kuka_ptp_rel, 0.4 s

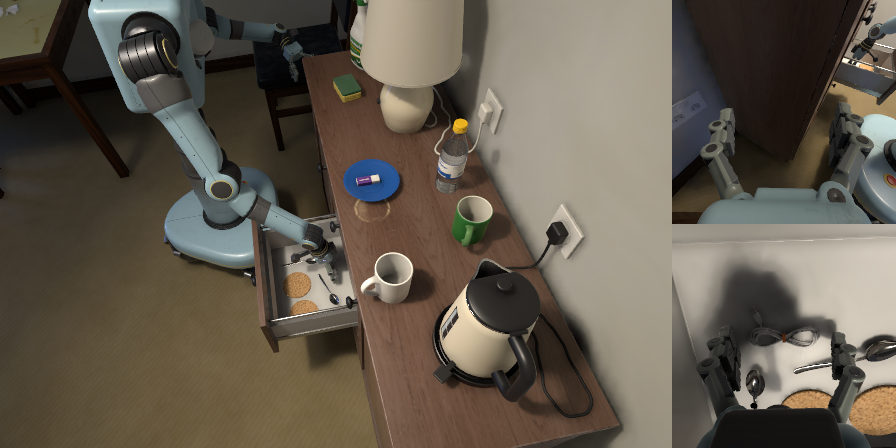R joints 15 17 38 32 -37 -26, 388 -411 347, 24 3 -97, 2 -100 -3, 101. L joints 7 34 60 -65 74 -107, 448 344 617, 45 -84 -31, -87 -48 5, 104. Torso joints 318. Camera 342 -1164 1661, 6 58 -81, 98 -18 -6

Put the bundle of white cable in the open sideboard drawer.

R: PTP_REL {A1 -14.59, A2 4.08, A3 27.00, A4 -2.52, A5 -10.94, A6 11.75}
L: PTP_REL {A1 0.06, A2 -0.02, A3 -0.10, A4 -0.04, A5 0.03, A6 -0.01}
